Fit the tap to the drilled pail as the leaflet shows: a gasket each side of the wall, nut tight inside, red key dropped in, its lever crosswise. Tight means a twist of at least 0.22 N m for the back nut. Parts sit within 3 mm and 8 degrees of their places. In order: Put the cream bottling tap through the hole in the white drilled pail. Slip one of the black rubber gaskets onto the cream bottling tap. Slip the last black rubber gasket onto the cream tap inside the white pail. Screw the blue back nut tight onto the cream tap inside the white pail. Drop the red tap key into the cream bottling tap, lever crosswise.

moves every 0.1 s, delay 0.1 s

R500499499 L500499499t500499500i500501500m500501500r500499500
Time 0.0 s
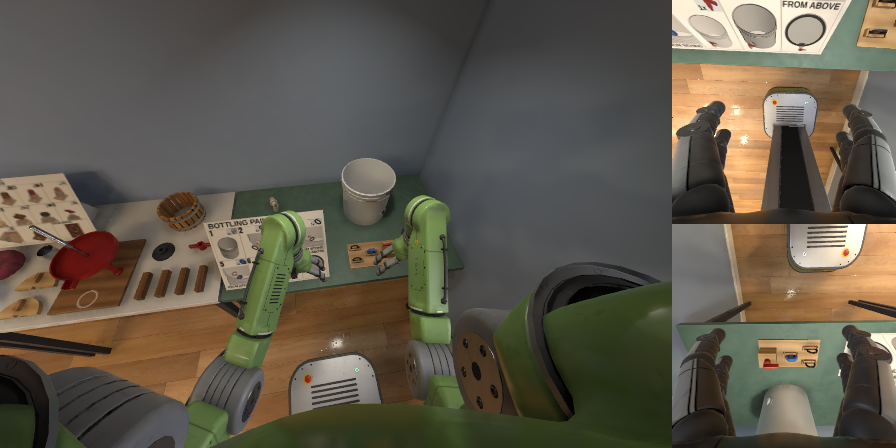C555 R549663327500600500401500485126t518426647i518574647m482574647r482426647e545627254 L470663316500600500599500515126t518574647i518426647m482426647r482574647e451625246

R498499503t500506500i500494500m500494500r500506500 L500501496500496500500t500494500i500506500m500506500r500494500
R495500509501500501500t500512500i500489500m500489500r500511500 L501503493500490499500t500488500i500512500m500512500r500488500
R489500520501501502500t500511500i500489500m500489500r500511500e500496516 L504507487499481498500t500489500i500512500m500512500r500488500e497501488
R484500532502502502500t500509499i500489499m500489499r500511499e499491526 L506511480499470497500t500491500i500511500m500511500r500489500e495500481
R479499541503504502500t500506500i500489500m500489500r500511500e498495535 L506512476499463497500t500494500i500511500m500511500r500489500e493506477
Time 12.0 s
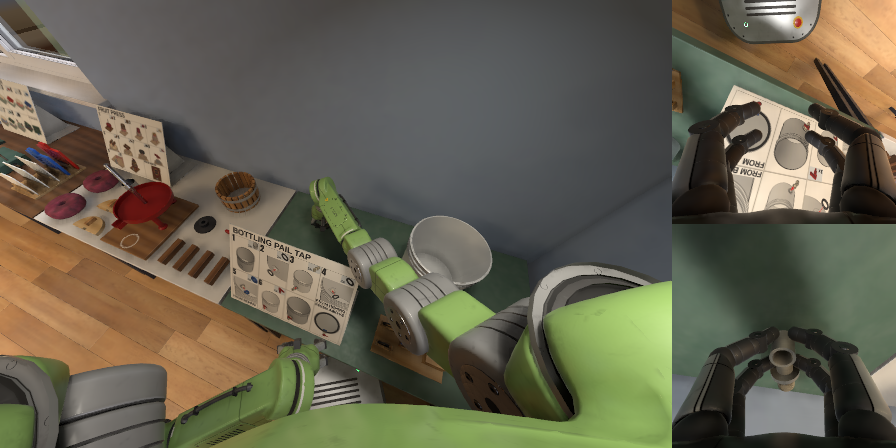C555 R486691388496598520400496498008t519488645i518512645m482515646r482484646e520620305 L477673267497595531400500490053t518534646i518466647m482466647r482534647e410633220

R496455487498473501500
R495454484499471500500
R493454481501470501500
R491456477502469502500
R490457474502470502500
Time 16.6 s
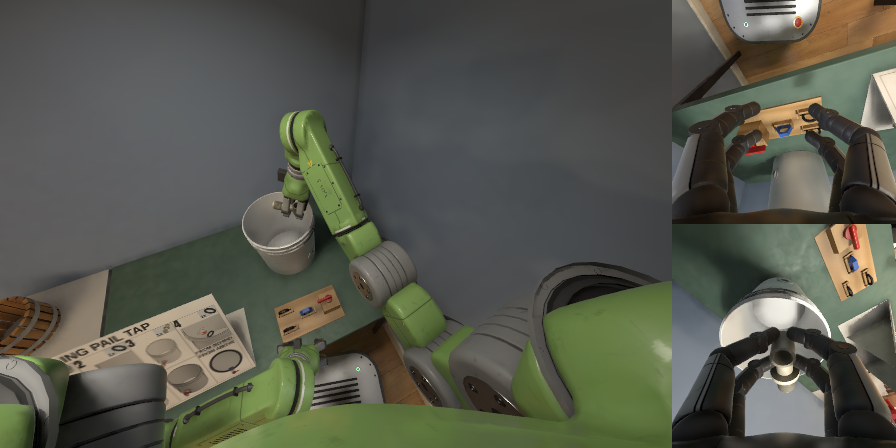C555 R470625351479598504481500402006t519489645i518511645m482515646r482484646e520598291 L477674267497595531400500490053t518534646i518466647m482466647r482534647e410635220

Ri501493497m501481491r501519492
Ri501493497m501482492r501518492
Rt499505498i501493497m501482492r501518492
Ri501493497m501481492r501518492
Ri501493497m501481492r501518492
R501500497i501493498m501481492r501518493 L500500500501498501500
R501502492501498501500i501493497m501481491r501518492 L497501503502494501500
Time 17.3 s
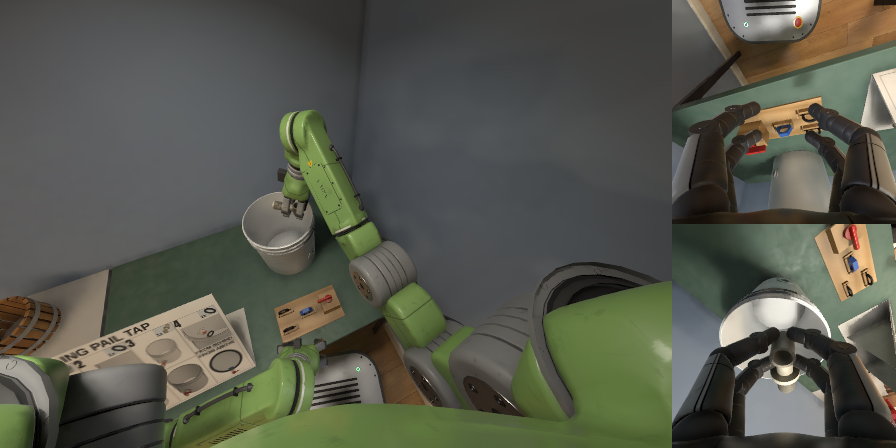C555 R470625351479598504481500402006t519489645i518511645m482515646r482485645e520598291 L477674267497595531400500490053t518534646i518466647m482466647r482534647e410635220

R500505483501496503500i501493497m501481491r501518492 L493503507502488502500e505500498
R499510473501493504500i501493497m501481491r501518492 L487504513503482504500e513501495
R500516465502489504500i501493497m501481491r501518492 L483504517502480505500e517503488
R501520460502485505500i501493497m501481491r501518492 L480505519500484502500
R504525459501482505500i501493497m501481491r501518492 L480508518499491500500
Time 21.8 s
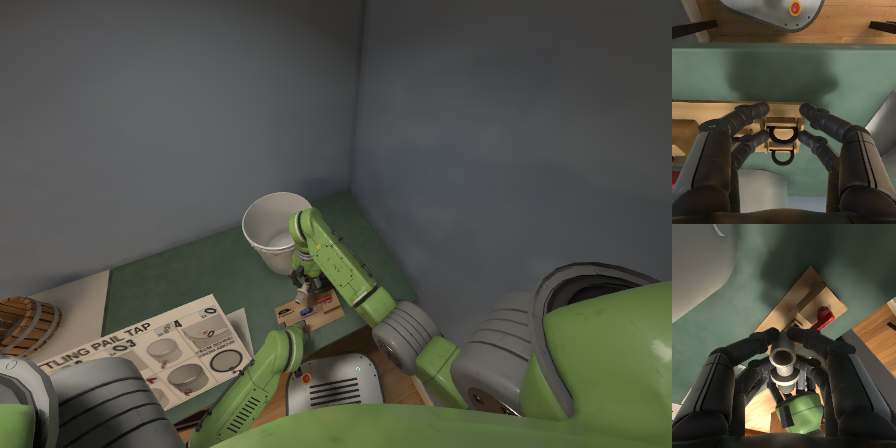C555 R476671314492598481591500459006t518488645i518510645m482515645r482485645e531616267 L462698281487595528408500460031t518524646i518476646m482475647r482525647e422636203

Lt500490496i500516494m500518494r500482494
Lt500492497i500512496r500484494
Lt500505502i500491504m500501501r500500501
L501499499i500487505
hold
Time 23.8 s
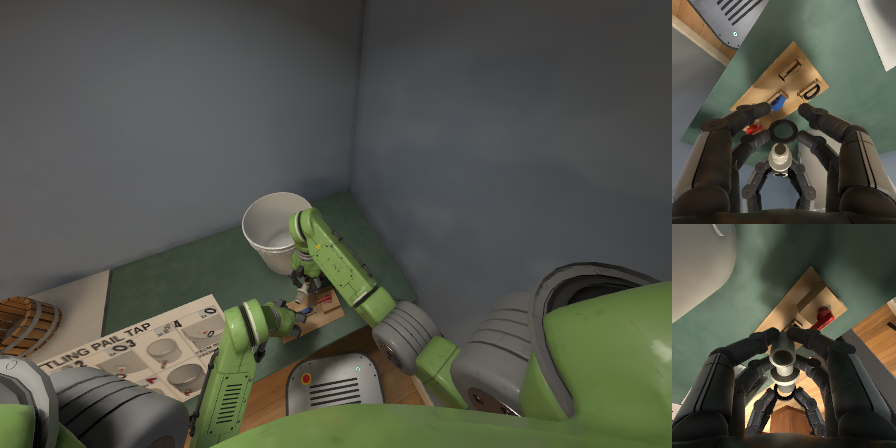C555 R476671314492598481591500459006t518488645i518510645m482515645r482485645e531616267 L465670288512595527408500539029t518523646i518478646m482476647r482524647e438636201

L501499502
Le498493498
hold
Lm500506498e498494496
hold
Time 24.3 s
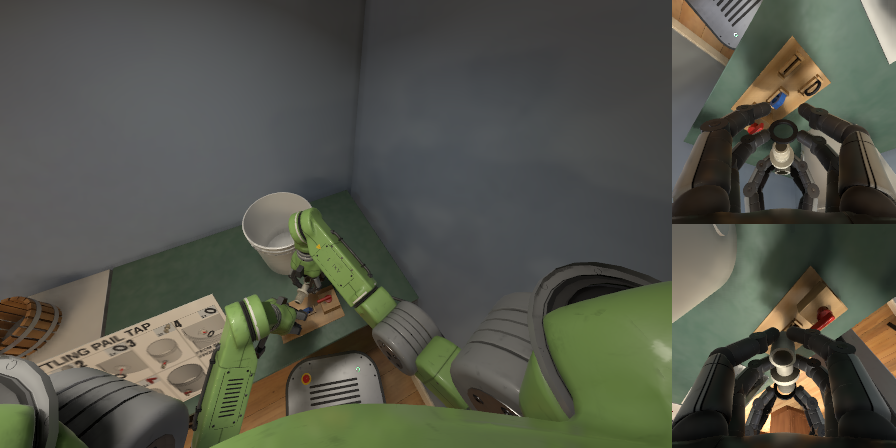C555 R476671314492598481591500459006t518488645i518510645m482515645r482485645e531616267 L465670290512596527409500541029t518523646i518478646m482476647r482524647e439636203

Lr500494498
L501499500
Rt500504499i501495498m501480491r501519491 L502497500498499501500
L503495502496498502500
L504493503496498502500m500506499
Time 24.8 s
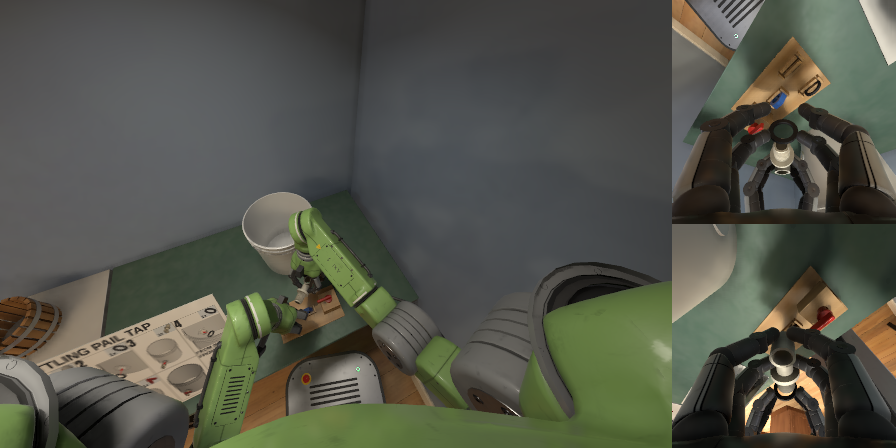C555 R476671314492598481591500459006t518488645i518510645m482515645r482485645e531616267 L466669290511596525408500540029t518523646i518478646m482476646r482523647e439637204

Ri501495498m501480491r501519491 L505494504496498502500
Rm501480491r501519491 L504495504497499502500
Rm501480491r501519491 L503497503498499501500
Rm501480491r501519491 L503499503m500507498r500494499
Rm501480491r501519491 L502499503
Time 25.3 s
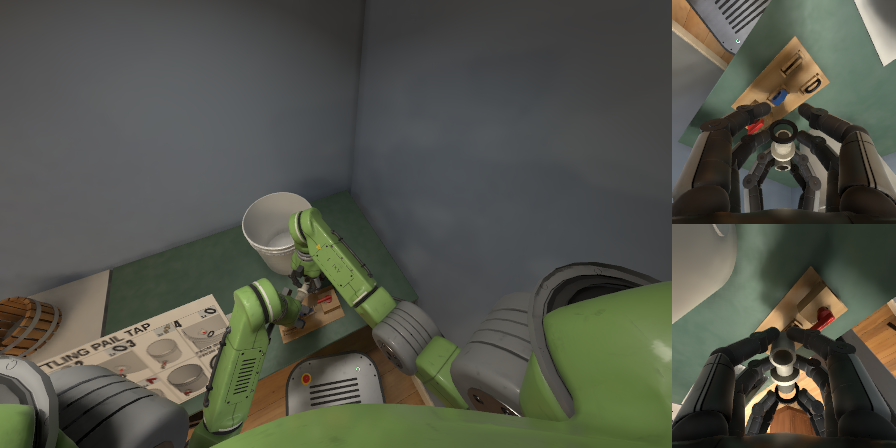C555 R476671314492598481591500459006t519488645i518510645m482515645r482485645e531616267 L467667292508598520407500537029t518523646i518478646m482476647r482523646e440638212

Rm501480491r501519491
Rm501480491r501519491
Rm501480491
Rm501480491 Lm500507498
Ri501495498m501480491r501519492 Lr500493498
Ri501495498m501480491r501519492
Ri501494498m501480491r501519492
Ri501494498m501480491r501519492 L501500500
Ri501495498m501480491r501519491 L501500501
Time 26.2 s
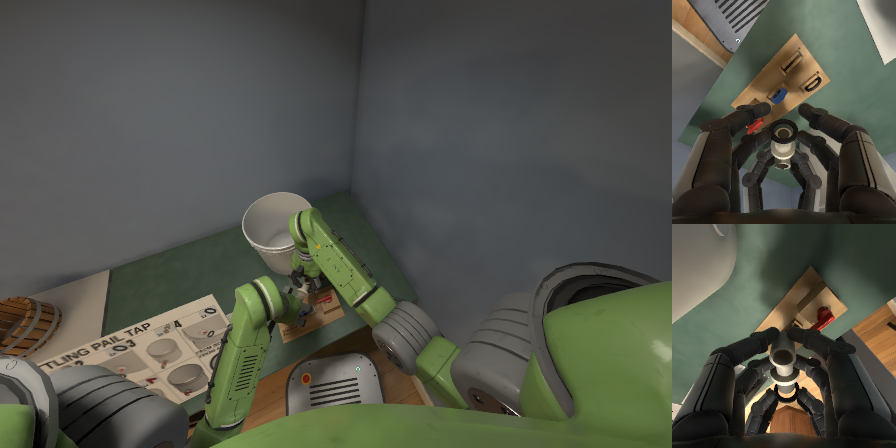C555 R476671314492598481591500459006t519488645i518510645m482515645r482485645e531616267 L468667293508598520407500537029t518523646i518478646m482477646r482523647e441638214

Ri501495498m501480491 L501499502
Ri501495498m501480491r501519492 L502499502
Ri501494498m501480491r501519492 L502500503m500508499
Ri501494498m501480491r501519492 L502500503
Ri501495498m501480491r501519492 L502500503r500492498
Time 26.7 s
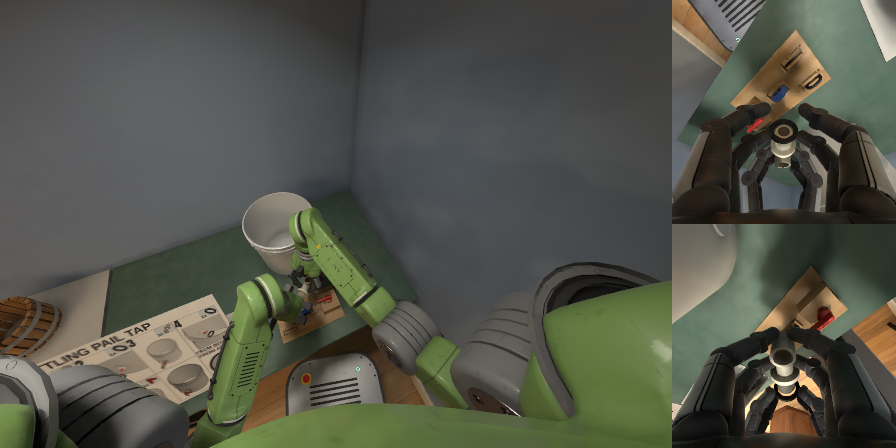C555 R476671314492598481591500459006t519488645i518510645m482515645r482485645e531616267 L468667294508598520407500537029t518523646i518478646m482477647r482523647e441638215

Ri501495498m501480491r501519492 L502500504
Ri501495498m501480491r501519492 L503500505m500507498
Ri501494498m501480491r501519492 L503500506
Ri501494498m501480491r501519492 L503501506
Ri501494498m501480491r501519492 L503500505m500507497
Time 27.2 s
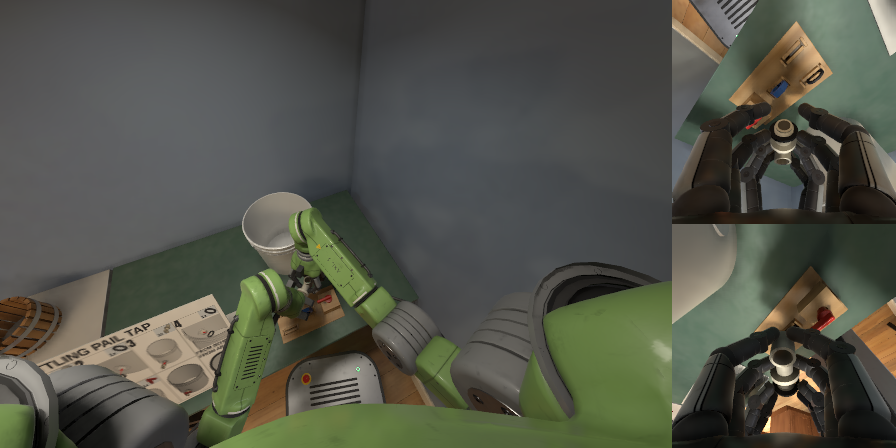C555 R476671314492598481591500459006t519488645i518510645m482515645r482484645e531616267 L469667297508598520407500537029t518523646i518478646m482477647r482523647e442639218

Ri501495498m501480491r501519492 L502500503
Ri501495498m501480491r501519492
Ri501495498m501480491r501519492
Ri501495498m501480491r501519492
Ri501495498m501480491r501519492
Ri501495498m501480491r501519492 Lt500503500i500497500m500504498r500495498
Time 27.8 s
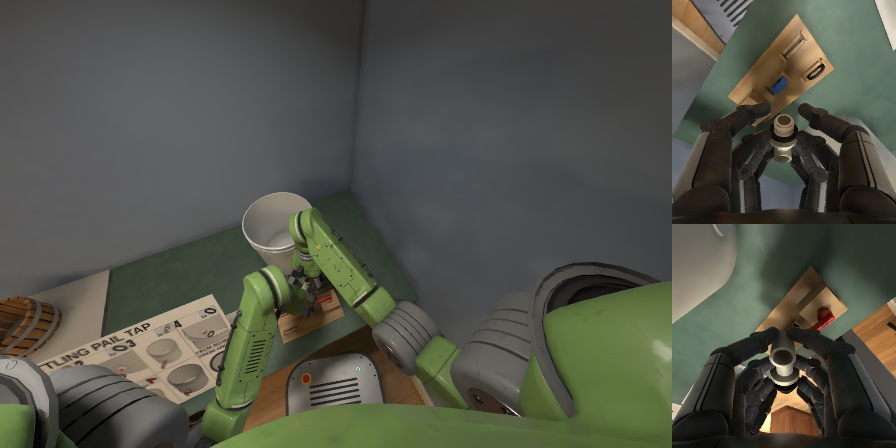C555 R476671314492598481591500459006t519488645i518510645m482515645r482484645e531616267 L470667299508598520407500537029t518523646i518478646m482477646r482523647e443639220

Ri501495498m501480491r501519492 Lt500508500i500491500m500497499r500502498
Ri501495498m501480491r501519492 Lt500511500i500488500m500492499r500507498
Ri501495498m501480491r501519492 Lm500490500r500509499
Ri501495498m501480491r501519492 Lm500491501r500509501
Ri501495498m501480491r501519492 Li500498500
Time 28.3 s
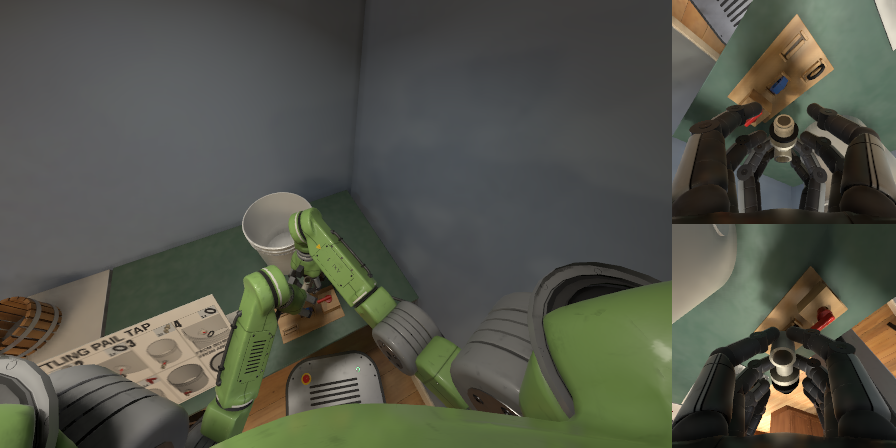C555 R476671314492598481591500459006t519488645i518510645m482515645r482484645e531616267 L470668299508598520407500537051t518534646i518467646m482470646r482530645e443639220

Ri501495498m501480491r501519492 Lr500504501
Ri501495498m501480491r501519492 L500497497
Ri501495498m501480491r501519492 L498494494500499500500
Ri501495498m501480491r501519492 L495491489498495500500
R502500500501502500500i501495498m501480491r501519492 L492488487496489500500
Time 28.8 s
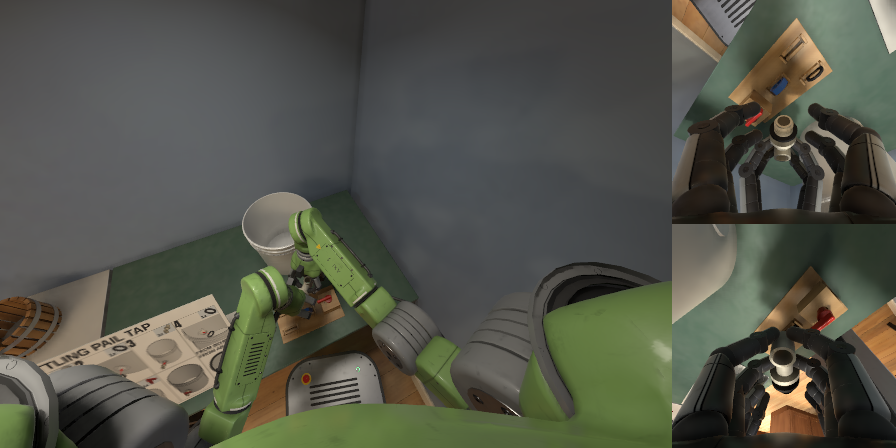C555 R476671314492598481591500459006t519488645i518510645m482515645r482484645e531616267 L469666297508598520406500535053t518534646i518466646m482466646r482534646e442639219

R506501504501508499500i501495498m501480491r501519492 L490491488495480500500
R511502509501516498500i501495498m501480491r501519492 L490497492495473500500
R518505515501525497500i501495498m501480491r501519492 L489507496497469500500
R524508519501533497500i501495498m501480491r501519492 L488516498501468501500
R527511520502537498500i501495498m501480491r501519492 L488523499506472503500e491504482
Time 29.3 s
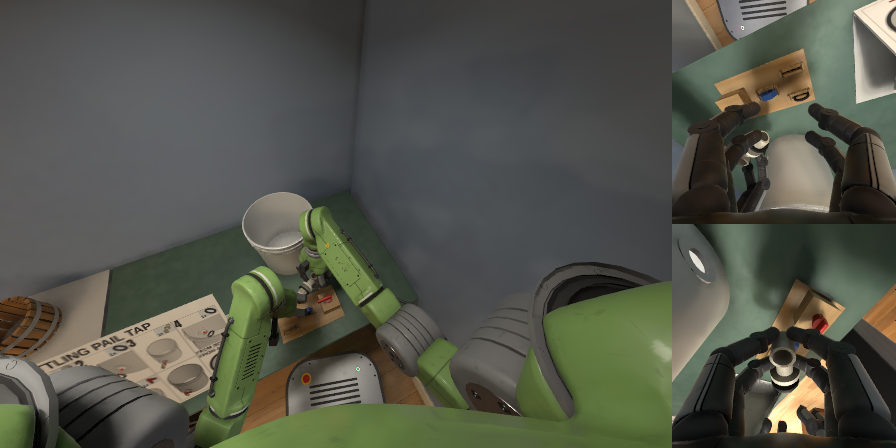C555 R482673319490598485575498433006t519488645i518510645m482515645r482484645e533618267 L463665293500599515401502490053t518534646i518466646m482466646r482535646e442637218

R529514520502539499500i501495498m501480491r501519492 L489527500508478504500e488499478
R528516519501540499500i501495498m501480491r501519492 L491530501509486503500
R525517518502540499500i501495498m501480491r501519492e509512493 L492531503508492503500e493502488
R519517518502539499500i501495498m501480491r501519492 L494527504506496502500
R514517519501539498500i501495498m501480491r501519492 L496521502504499501500
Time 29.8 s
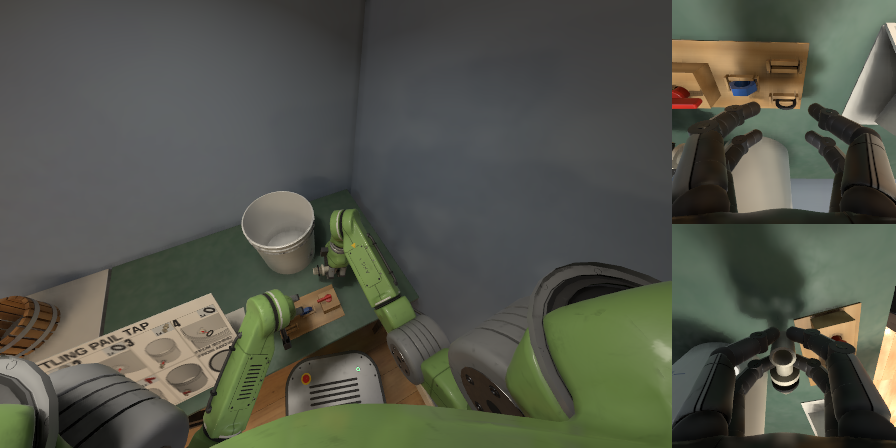C555 R496681331485599498509499400006t519489645i518510645m482515645r482484645e539625264 L457680294488596526409500460053t518534646i518466646m482466646r482535646e438638209

R507515519501535497500i501495498m501480491r501519492 L499512501
R499512518501528497500i501495498m501480491r501519492
R495507513500518498500i501495498m501480491r501519492 L500501499
R495502507500509499500i501495498m501480491r501519492
R497501502501504500500i501495498m501480491r501519492
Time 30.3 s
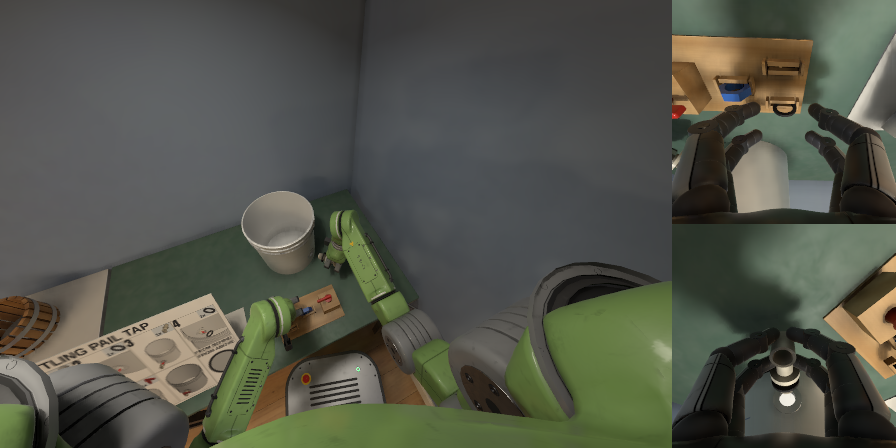C555 R498687340490599504458500409006t519489645i518510645m482515645r482484645e538629267 L456684295488595528409500459053t518534646i518466646m482466646r482535646e437638206

Ri501495498m501480491r501519492
Ri501495498m501480491r501519492
R500499499500500500500i501495498m501480491r501519492
Ri501495498m501480491r501519492
Ri501495498m501480491r501519492
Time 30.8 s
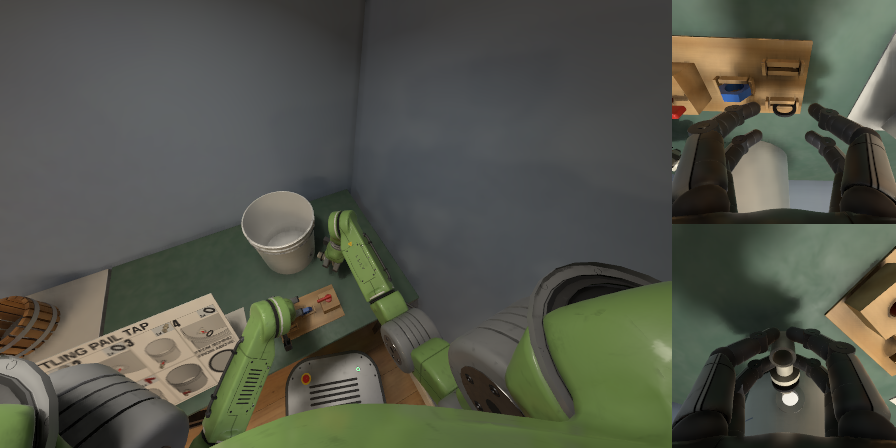C555 R497687341490599505456500410006t519489645i518510645m482515645r482484645e537629268 L456684295488595528409500459053t518534646i518466646m482466646r482535646e436638206

Ri501495498m501480491r501519492
Ri501495498m501480491r501519492
Ri501495498m501480491r501519492 L500501499
R499500499i501495498m501480491r501519492 L500505499
R496501499501500501500i501495498m501480491r501519492 L500511499500501501500
R494501500i501495498m501480491r501519492 L500517500
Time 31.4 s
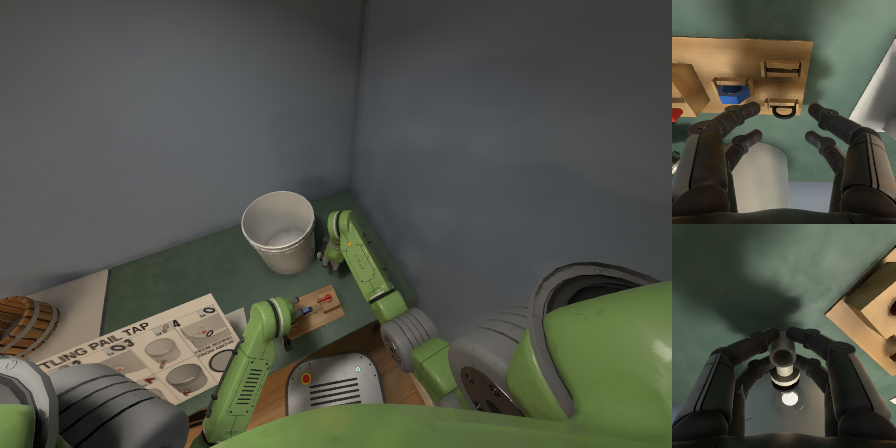C555 R497688341490599506456501410006t519489645i518510645m482515645r482484645e537629268 L456686295488595528409500460053t518534646i518466646m482466646r482535646e437638206

R493501500i501495498m501480491r501519492 L500520500
R492500501501500501500i501495498m501480491r501519492 L500518499
R492499502i501495498m501480491r501519492 L500514499
R493499503502500500500i501495498m501480491r501519492 L500508499
R493499502502500499500i501495498m501480491r501519492 L500504499
